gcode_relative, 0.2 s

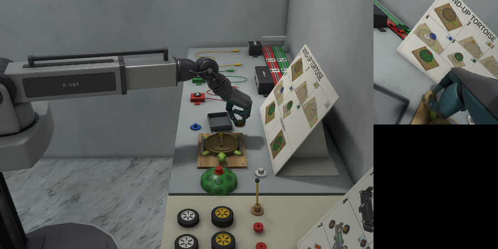R 776 27 66, 0 0 -100, 98 -22 0, 0, tips 15 35 122, 16 62 122, 7 33 76, -8 29 68, -17 31 61. Base. Camera 442 -1079 744, 11 85 -51, 99 -16 -5

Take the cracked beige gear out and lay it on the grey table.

G91 G1 X29.8 Y23.0 Z-17.7
M100 (thumb) -0.3 1.6 -0.2
